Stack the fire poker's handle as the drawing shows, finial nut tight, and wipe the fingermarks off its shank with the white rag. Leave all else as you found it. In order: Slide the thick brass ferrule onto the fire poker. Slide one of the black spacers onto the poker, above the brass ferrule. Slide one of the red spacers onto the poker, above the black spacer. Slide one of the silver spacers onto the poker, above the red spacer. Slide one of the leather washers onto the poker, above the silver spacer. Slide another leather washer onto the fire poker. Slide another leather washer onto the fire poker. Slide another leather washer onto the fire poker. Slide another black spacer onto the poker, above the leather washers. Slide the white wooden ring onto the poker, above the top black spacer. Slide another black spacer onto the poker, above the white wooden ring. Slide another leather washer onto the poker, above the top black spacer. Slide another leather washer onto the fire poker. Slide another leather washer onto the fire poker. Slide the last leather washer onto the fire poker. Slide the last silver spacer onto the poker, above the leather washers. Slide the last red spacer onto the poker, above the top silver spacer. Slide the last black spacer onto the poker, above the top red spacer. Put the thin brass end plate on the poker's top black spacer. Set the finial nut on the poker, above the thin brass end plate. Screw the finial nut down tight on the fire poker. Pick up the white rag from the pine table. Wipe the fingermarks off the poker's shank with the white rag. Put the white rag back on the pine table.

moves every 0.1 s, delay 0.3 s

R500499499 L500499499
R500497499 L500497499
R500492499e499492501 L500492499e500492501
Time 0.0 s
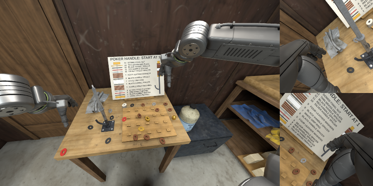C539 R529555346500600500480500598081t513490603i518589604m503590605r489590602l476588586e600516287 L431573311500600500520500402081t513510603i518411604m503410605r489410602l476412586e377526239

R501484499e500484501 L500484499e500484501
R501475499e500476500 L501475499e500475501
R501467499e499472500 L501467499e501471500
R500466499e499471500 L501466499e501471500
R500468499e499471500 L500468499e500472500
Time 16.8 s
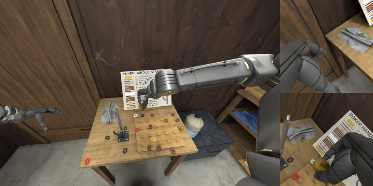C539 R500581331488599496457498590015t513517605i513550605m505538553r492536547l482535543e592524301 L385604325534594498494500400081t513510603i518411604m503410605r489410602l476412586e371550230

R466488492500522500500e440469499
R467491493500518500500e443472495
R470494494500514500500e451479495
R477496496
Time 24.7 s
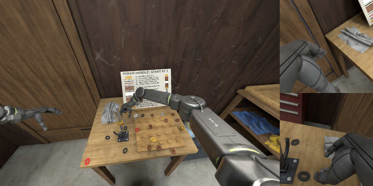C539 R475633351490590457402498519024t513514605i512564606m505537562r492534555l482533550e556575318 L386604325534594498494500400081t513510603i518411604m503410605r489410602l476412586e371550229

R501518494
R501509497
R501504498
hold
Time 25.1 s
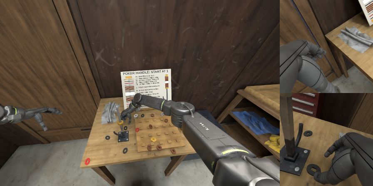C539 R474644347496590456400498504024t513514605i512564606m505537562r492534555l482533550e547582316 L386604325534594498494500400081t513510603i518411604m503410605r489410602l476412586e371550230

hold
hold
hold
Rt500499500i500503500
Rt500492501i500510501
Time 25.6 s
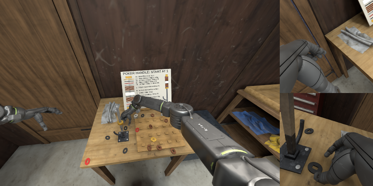C539 R474646346497590456400498504024t513514605i512564606m505537562r492534555l482533550e546583315 L386604325534594498494500400081t513510603i518411604m503410605r489410602l476412586e371550230

Rt500483500i500519500
Rt500479499i501520499
Rt500483498i501514497
hold
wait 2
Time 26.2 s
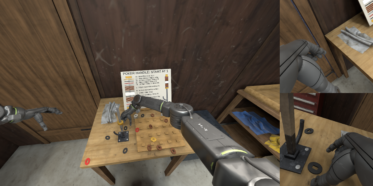C539 R474646346497590456400498504048t513499605i512582606m505537562r492534555l482533550e546583315 L386604325534594498494500400081t513510603i518411604m503410605r489410602l476412586e371550230

R501501498t500501500i500499500
R501503497t500506501i500494497
R501505496t500509499i499489491
R502506496500499501500t500512494i500490489
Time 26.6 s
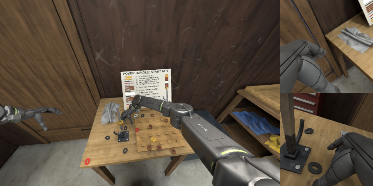C539 R474646346497590456400498504059t513490603i513585605m505537562r492534555l482533550e546583315 L386604325534594498494500400081t513510603i518411604m503410605r489410602l476412586e371550230

R502505496t500513487i500491488
R501504497t500510488i501491494
R501503497t500510492i500497497
R501502497t500503497i500497499
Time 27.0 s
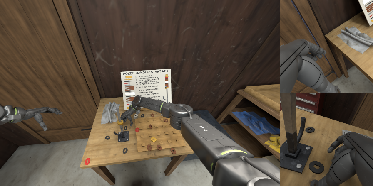C539 R474648346496590456400498504039t513502601i513572596m505537562r492534555l482533550e546584315 L386604325534594498494500400081t513510603i518411604m503410605r489410602l476412586e371550230

R501502497t500504499
Ri500497499
R501501498t500504499i500495499m500500498r500500499l501500499
R501501498t501500500i500499500m500500501r500500501l501500500
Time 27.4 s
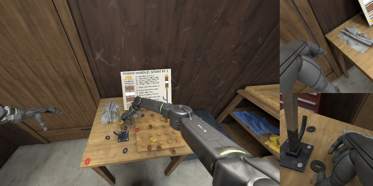C539 R474649345496590456400497503026t513512591i513565591m505537562r492534555l482533550e545585314 L386604325534594498494500400081t513510603i518411604m503410605r489410602l476412586e371550230

Rt501500500i500501500m500500501
R501501498
hold
R501501498
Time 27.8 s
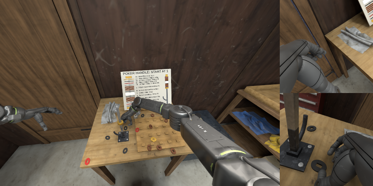C539 R474650345496590456400497503022t513515590i514562591m505537562r492534555l482533550e545585314 L386604325534594498494500400081t513510603i518411604m503410605r489410602l476412586e371550230

R501502497
R501504497
R501506496
R501508495
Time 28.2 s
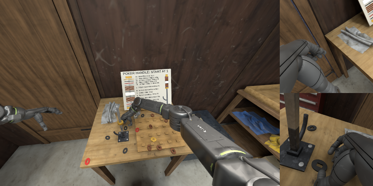C539 R474650344496590456400497503023t514515590i514564591m505537562r492534556l482533550e545586314 L386604325534594498494500400081t513510603i518411604m503410605r489410602l476412586e371550230

R501509494
R501509493
R501507494
R501505496
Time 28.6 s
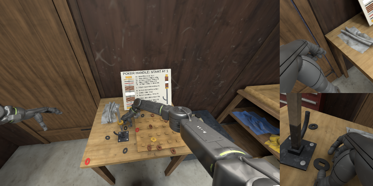C539 R474653343496590456400497503023t514515590i514564591m505537562r492534556l482533550e545587314 L386604325534594498494500400081t513510603i518411604m503410605r489410602l476412586e371550230

hold
Ri500500501
Rt499500501
hold
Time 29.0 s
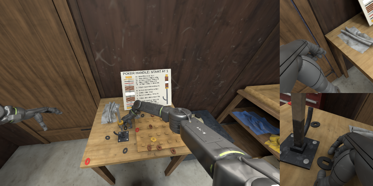C539 R474655342496590456400497503023t514515590i514564591m505537562r492534556l482533550e545588313 L386604325534594498494500400081t513510603i518411604m503410605r489410602l476412586e371550230

hold
Rt500504501i501495500
Rt500504500
Ri501495500
Rt499503500i500495500
Rt499503500i500495500
Rt499503501i500495500
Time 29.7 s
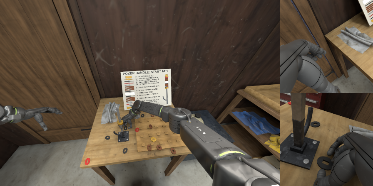C539 R474655342496590456400498503020t514516590i514560592m505537562r492534556l482533550e545588313 L386604325534594498494500400081t513510603i518411604m503410605r489410602l476412586e371550230

Rt500504500i501495500
Rt500504500
Rt499502500i500498499m500500499r500500499
Rt499503499i500496498m500500497r500500497l500500498
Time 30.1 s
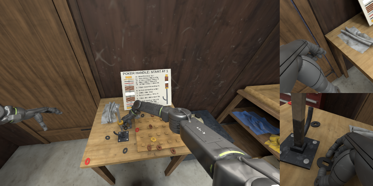C539 R474655342496590456400498503015t515519590i514555592m505537562r492534556l482533550e545588313 L386604325534594498494500400081t513510603i518411604m503410605r489410602l476412586e371550230

R501500498
R501498498m500500497l500500498
R501495499m500500497r500500498l500500498
R501491499
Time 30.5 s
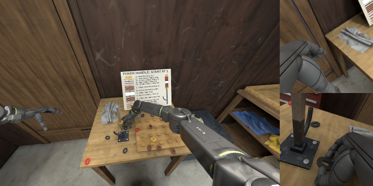C539 R474655342496590456400497503013t515520591i514554592m505537561r492534554l482533549e545588313 L386604325534594498494500400081t513510603i518411604m503410605r489410602l476412586e371550230

R503486500t499501499i501497498m500500497r500500498l500500498
R505484500500501500500m500500499r500501498l500501499
R510485504500503500500e513489505
R516487508500505500500
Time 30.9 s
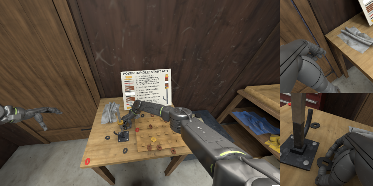C539 R474653342496590456400498503013t515521591i514554592m505537557r492534552l482533547e546588313 L386604325534594498494500400081t513510603i518411604m503410605r489410602l476412586e371550230

R523490513500507500500
R530493517500509500500
R535496520500511500500
R538497521500512500500
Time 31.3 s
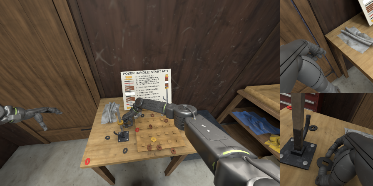C539 R477649344495590457400498507013t514520591i515554592m505537556r492535550l482534546e551585315 L386604325534594498494500400081t513510603i518411604m503410605r489410602l476412586e371550230

R539498522500512500500
R539498522500512500500
R537498520500512500500e521497498
R533499518500510500500e517496498
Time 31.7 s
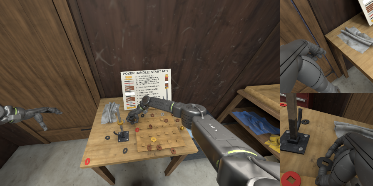C539 R487648350490590458402498519013t514520591i515554592m505537556r492535550l482534546e559584314 L386604325534594498494500400081t513510603i518411604m503410605r489410602l476412586e371550230

R526500514500508500500
R518501509500506500500
R511501505
hold
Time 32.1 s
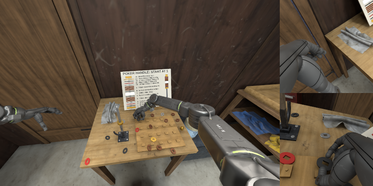C539 R498647357485590459405498531013t514520591i515554592m505537556r492535550l482534546e567583313 L385604325534594498494500400081t513510603i518411604m503410605r489410602l476412586e371549230

hold
hold
hold
R500499497
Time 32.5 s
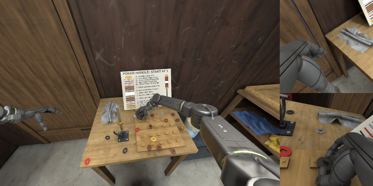C539 R502648359483590460406498534013t514520591i515554592m505537556r492535550l482534546e569582313 L385604325534594498494500400081t513510603i518411604m503410605r489410602l476412586e371550230

R499500495500500499500
R497500491500500498500
R496501488499500497500
R496501487
R496502488499500498500
R498503491
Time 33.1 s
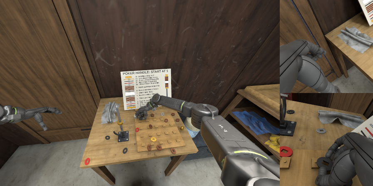C539 R501648358484590459406499534013t514520591i515554592m505537556r492535550l482534546e570582313 L385604325534594498494500400081t513510603i518411604m503410605r489410602l476412586e371550229

R499504495
R500504497
hold
hold
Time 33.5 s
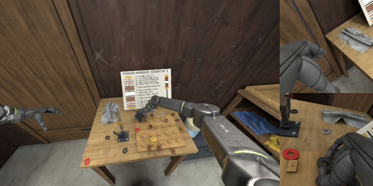C539 R500649355486590459406502534013t514520591i515554592m505537556r492535550l482534546e571582313 L385604325534594498494500400081t513510603i518411604m503410605r489410602l476412586e371550230

L501499499
hold
hold
Rt500501500i500499500
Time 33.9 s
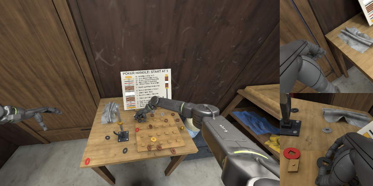C539 R499650354487590459406502534013t514520591i515554592m505537556r492535550l482534546e571582313 L385604325534594498494500400081t513510603i518411604m503410605r489410602l476412586e371550230

Rt500501500i500499500
Rt500499500i500501500
Rt500497500i500502500
Rt500496500i500503499
Rt499496500i499506500m500500502r500500501l500500501
Rt499499500m500500504r500499502l500499502
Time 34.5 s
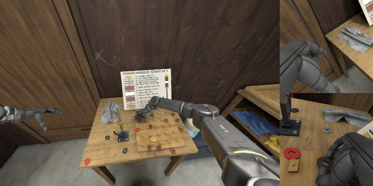C539 R499650354487590459406502534013t514520591i515555592m505537556r492535550l482534546e571582313 L385604325534594498494500400081t513510603i518411604m503410605r489410602l476412586e371550230

Rm500500504r500499504l500499503
R501500499501500500500m500500503r500499504
R501501499503499500500m500500502r500500502
R502502499506499500500r500500501l500500501
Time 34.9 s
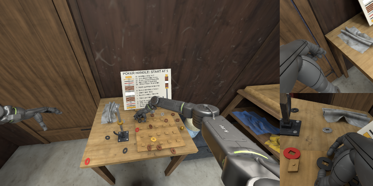C539 R499650354487590459406502534020t513516591i514561592m505537559r492534552l482533547e571582313 L385604325534594498494500400081t513510603i518411604m503410605r489410602l476412586e371550230

R502503498508499501500m500500501r500500501
R502503498508499501500
Rl501500501
hold
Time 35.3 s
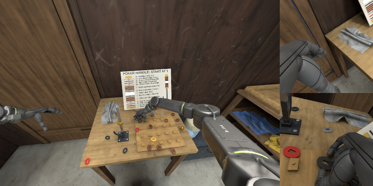C539 R500651354487591462406501534020t513517591i514561592m505537562r492534555l482533549e571582312 L385604325534594498494500400081t513510603i518411604m503410605r489410602l476412586e371550230

hold
hold
Rt501503500i500497500
Rt501506500i500495500
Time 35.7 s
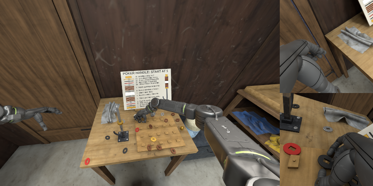C539 R500651354487593467406498533020t513517591i514561592m505537562r492534556l483533550e573582312 L385604325534594498494500400081t513510603i518411604m503410605r489410602l476412586e371550230

Ri501495500
Ri501495500
Rt500498499i500499499
Rt500501498i500497498m500500499r500500499l500500499
Rt500504497i501495497m500500497r500500497l500500498
hold
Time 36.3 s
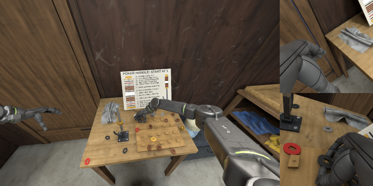C539 R500651354487593467406498533013t514521592i515557592m505537562r492534556l483533550e573582312 L385604325534594498494500400081t513510603i518411604m503410605r489410602l476412586e371550230

Rt501506499i501494499m500500497l501500498
R501497499m500500497r500500498l501500498
R501494499r500500498
R500486498500501500500m500500497r500500498l500500498
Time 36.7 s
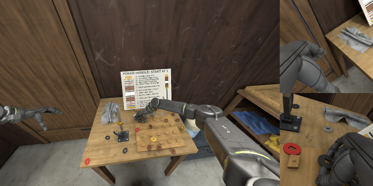C539 R500651354487593467406498533013t514521590i515556591m505537560r492534553l482533548e573582312 L385604325534594498494500400081t513510603i518411604m503410605r489410602l476412586e371550230

R500477497500504500500
R498466495500508500500t500505498i501494497m500500498r500500498l500500498e516477502
R497457493500513500500m500500498r500500498e522467501
R496450490500518500500e525459500
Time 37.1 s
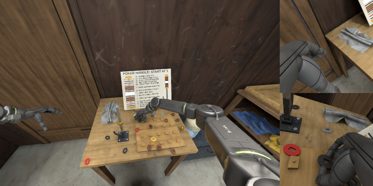C539 R500650354487593467406498533012t515522591i515555592m505537556r492534551l483533546e574582312 L385604325534594498494500400081t513510603i518411604m503410605r489410602l476412586e371550230

R495446487500522500500e525452499
R494444486500524501500m500501499r499501499l500501499e520448499
R493442485499524501500
R493442485499524501500
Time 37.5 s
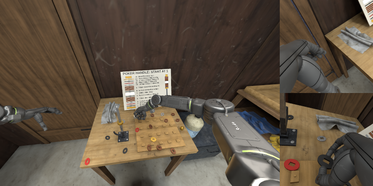C539 R499638353483594469411499545012t515522591i515555591m506537554r492533549l483533544e581572312 L385604325534594498494500400081t513510603i518411604m503410605r489410602l476412586e371550230

R493442485499525501500
R493442485499525501500r500501499l500501499
R493442485499525501500
R493442485500525501500
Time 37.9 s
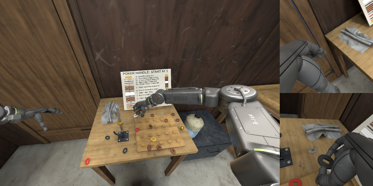C539 R496620349476594475425498566012t515522591i515555591m505538553r491534548l482534544e587555311 L385604325534594498494500400081t513510603i518411604m503410605r489410602l476412586e371550230

R491444484500525500500
R488448480500525500500e491471499
R485453475500525500500
R480461469500524500500
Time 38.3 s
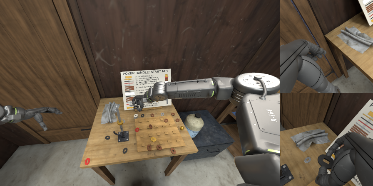C539 R494602345470594482446498584012t515522591i515555591m505538553r492535547l482535543e590544309 L385604325534594498494500400081t513510603i518411604m503410605r489410602l476412586e371550230

R476468466500523500500
R473477469500518500500
R473485475500514500500
R478492483
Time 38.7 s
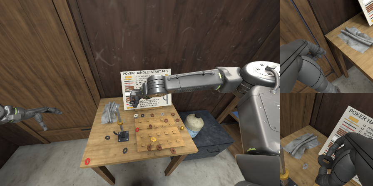C539 R489586338466594491471498596012t515522591i515555591m505538553r492535547l482535543e586534309 L385604325534594498494500400081t513510603i518411604m503410605r489410602l476412586e370550230

R484496490
hold
hold
R500500498
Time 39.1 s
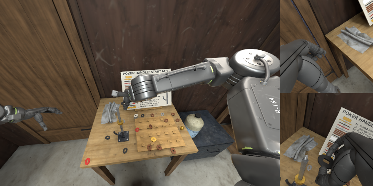C539 R480580330465594498488498599012t515522591i515555591m505538553r492535547l482535543e574528312 L385604325534594498494500400081t513510603i518411604m503410605r489410602l476412586e371550230

hold
hold
hold
R500500499
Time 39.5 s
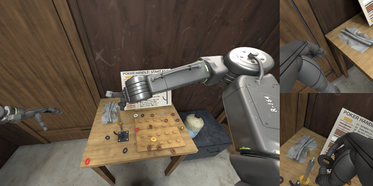C539 R478580329465594498489498599012t515522591i515555591m505538553r492535547l482535543e571528313 L385604325534594498494500400081t513510603i518411604m503410605r489410602l476412586e371549230

R497500499
R493500499500499500500
R490500498500498500500e488497502
R488501498
R488501497500498500500
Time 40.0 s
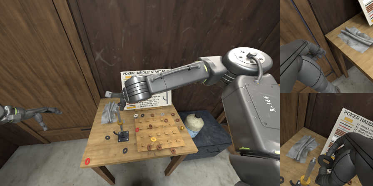C539 R477580329465594498489498599012t515522591i515555591m505538553r492535547l482535543e570528313 L385604325534594498494500400081t513510603i518411604m503410605r489410602l476412586e371550230

R491503498
R495505498
R498507499
R500509499
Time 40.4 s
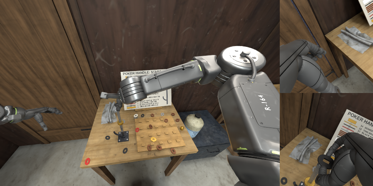C539 R473581328465594497487499599012t515522591i515555591m505538553r492535547l482535543e567527314 L385604325534594498494500400081t513510603i518411604m503410605r489410602l476412586e371550230

R501511499500499500500
R501514499
R501518499500499501500
R502522499500500502500
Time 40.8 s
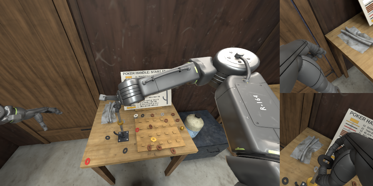C539 R472583328466594497487499599012t515522591i515555591m505538553r492535547l482535543e565528315 L386604325534594498494500400081t513510603i518411604m503410605r489410602l476412586e371550230

R502528499500500503500e499517505
R502533499500500505500
R501537499499500506500
R502540499499500506500
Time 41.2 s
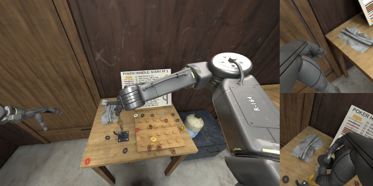C539 R472589328465593496486498599012t515522591i515555591m505538553r492535547l482535543e565532316 L386604325534594498494500400081t513510603i518411604m503410605r489410602l476412586e371550230

R502541499
R502539499500500503500e499528505
R501533498e496522504 Le500504502
R501525498
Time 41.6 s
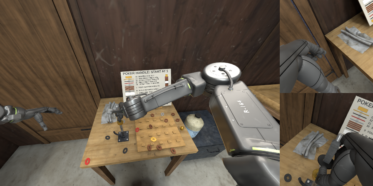C539 R472601328459591496486498599012t515522591i515555591m505538553r492535547l482535543e565540318 L386604325534594498494500400081t513510603i518411604m503410605r489410602l476412586e371550230

R501516499
R501509499
hold
hold
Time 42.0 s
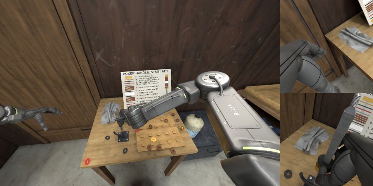C539 R472612328458591495486498599012t515522591i515555591m505538553r492535547l482535543e565548319 L385604325534594498494500400081t513510603i518411604m503410605r489410602l476412586e371550230

hold
R501501500
hold
hold
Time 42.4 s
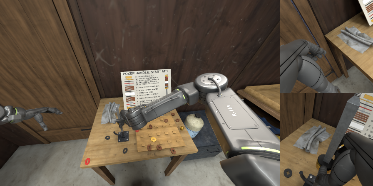C539 R472613328458590496486498599012t515522590i515556591m505538553r492535547l482535543e564550319 L385604325534594498494500400081t513510603i518411604m503410605r489410602l476412586e371551230

R502500499t500502500i500497499
Rt500500501i500499500
R503500499t500499500i500501500
R503500500t499498500i500501500
R503500500t499497500i500502500
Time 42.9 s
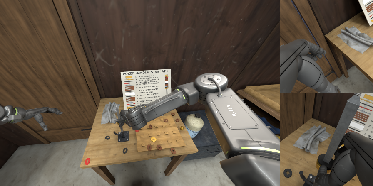C539 R472613328458590496486498599012t515522590i514556592m505538553r492535547l482535543e564550319 L385604325534594498494500400081t513510603i518411604m503410605r489410602l476412586e371551230

R504499500t499496501i500502500
R508498500t499493500i499506499m500499503r500499503l500500502
R515497502t499496500m500500505l500499503
R524497506500497500500i499504500m500500505l500498505
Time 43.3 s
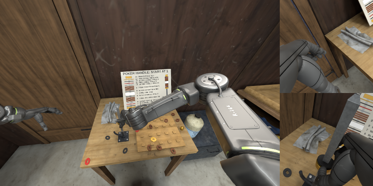C539 R472613328458591496486498599016t515520590i514558592m505538553r492535547l482535543e565550319 L386604325534594498494500400081t513510603i518411604m503410605r489410602l476412586e371551230

R533497511500493500500m500500505r500500505e538493488
R542499519500486500500m500499504l500500502e549490482 Le500498502
R547502525499480500500m500499503l500500501e551486478
R551504531499474500500m500500502r500500502l500500501
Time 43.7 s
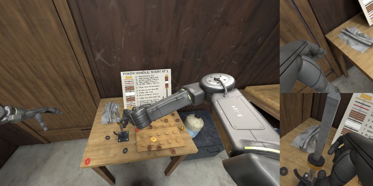C539 R477613329458591495484498599023t514515590i513564591m505537558r492534550l482533547e569550318 L386604325534594498494500400081t513510603i518411604m503410605r489410602l476412586e371551230

R551506534499472501500e536477478
R543504530500475502500l501500501e520475484
R532502523500480502500e503472492
R524500519501486501500l501500501e493473497
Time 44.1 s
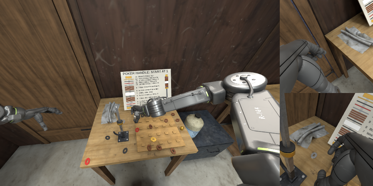C539 R492614337461591485463500593023t514515590i513564592m505537562r492534555l482533549e584545312 L385604325534594498494500400081t513510603i518411604m503410605r489410602l476412586e370550230

R519500517502488501500e497489499
R517501516502489501500e511517497
R515507514501485501500
R514515511500478500500
